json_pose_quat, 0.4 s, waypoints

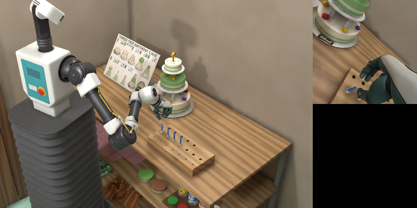R 370 -381 157, 0 -1 -100, 97 -26 0, 21, tips 15 29 124, 24 65 125, 6 65 125, -10 40 66, -22 39 59. Base. Camera -1126 -1283 1443, 70 44 -57, 53 -85 0
{"arm": {"position": [0.370, -0.381, 0.157], "rotation": [0.005, 0.794, 0.608, -0.003], "gripper": 0.021, "thumb": [0.015, 0.029, 0.124], "index": [0.024, 0.065, 0.125], "middle": [0.006, 0.065, 0.125], "ring": [-0.010, 0.040, 0.066], "little": [-0.022, 0.039, 0.059]}, "base": [0.000, 0.000, 0.000]}

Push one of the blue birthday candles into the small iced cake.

{"arm": {"position": [0.363, -0.384, 0.139], "rotation": [0.001, 0.799, 0.601, -0.001], "gripper": 0.022, "thumb": [0.015, 0.028, 0.124], "little": [-0.021, 0.039, 0.060]}}
